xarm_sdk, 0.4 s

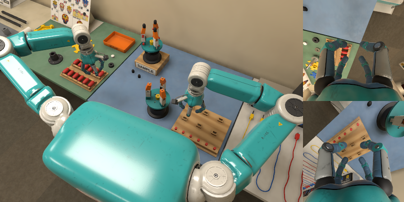R 345 -126 220, -1 0 -100, 100 7 -1, 46, tips 0 -30 123, 30 0 123, 0 29 123, -29 0 123. L 368 387 224, 0 0 -100, -60 -80 0, 44, tips 0 29 123, 29 0 123, 0 -29 123, -29 0 123. Base. Camera -127 -173 932, 51 25 -82, 42 -91 -2
right.set_servo_cartesian([345.0, -125.9, 220.0, -179.5, -0.2, 94.0])
right.set_gripper_position(307)
right.move_thumb(0.0, -29.8, 123.1)
right.move_index(29.9, 0.0, 122.8)
right.move_middle(0.0, 29.2, 123.0)
right.move_ring(-28.9, 0.0, 122.6)
left.set_servo_cartesian([367.7, 387.1, 224.5, -179.8, -0.1, -36.8])
left.set_gripper_position(299)
left.move_thumb(0.0, 28.8, 122.8)
left.move_index(29.2, 0.0, 123.3)
left.move_middle(0.0, -28.9, 122.8)
left.move_ring(-28.8, 0.0, 122.8)
base.move(0.0, 0.0, 0.0)

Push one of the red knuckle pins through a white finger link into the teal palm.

right.set_servo_cartesian([315.3, -223.1, 177.6, -180.0, -0.1, 62.0])
right.set_gripper_position(305)
right.move_thumb(0.0, -29.2, 123.1)
right.move_index(30.0, 0.0, 122.7)
right.move_middle(0.0, 29.4, 123.0)
right.move_ring(-29.1, 0.0, 122.6)
left.set_gripper_position(300)
left.move_thumb(0.0, 28.9, 122.8)
left.move_index(28.9, 0.0, 123.1)
left.move_middle(0.0, -29.0, 122.7)
left.move_ring(-28.9, 0.0, 122.7)
